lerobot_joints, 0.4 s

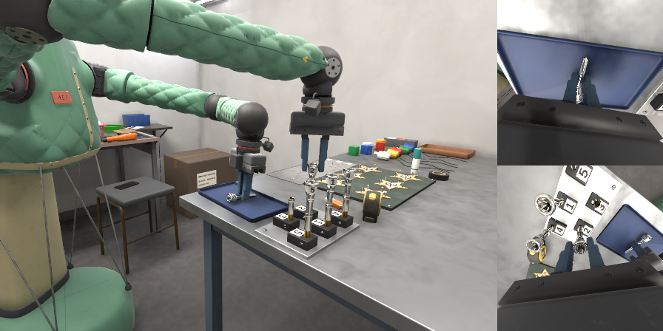R joints 105 34 -114 70 106 -80 119, 975 -293 937, 0 0 -100, -100 -6 0, 26. L joints 79 8 -84 79 84 -89 112, 802 -194 819, -7 -7 -99, 67 -74 0, 11. Torso joints 573. Camera 926 -948 1106, -14 96 -26, 99 15 2
{"right_j1.pos": 105.1, "right_j2.pos": 34.4, "right_j3.pos": -113.7, "right_j4.pos": 70.2, "right_j5.pos": 106.2, "right_j6.pos": -80.0, "right_j7.pos": 118.7, "right_grip.pos": 23, "left_j1.pos": 79.3, "left_j2.pos": 7.9, "left_j3.pos": -84.4, "left_j4.pos": 78.7, "left_j5.pos": 83.7, "left_j6.pos": -89.1, "left_j7.pos": 112.3, "left_grip.pos": 10, "t1.pos": 572.8}

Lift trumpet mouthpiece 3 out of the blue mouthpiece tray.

{"right_j1.pos": 104.7, "right_j2.pos": 34.4, "right_j3.pos": -113.6, "right_j4.pos": 70.1, "right_j5.pos": 106.2, "right_j6.pos": -79.8, "right_j7.pos": 118.7, "right_grip.pos": 40, "left_j1.pos": 79.1, "left_j2.pos": 8.0, "left_j3.pos": -83.2, "left_j4.pos": 78.0, "left_j5.pos": 85.3, "left_j6.pos": -89.5, "left_j7.pos": 111.9, "left_grip.pos": 0, "t1.pos": 572.4}
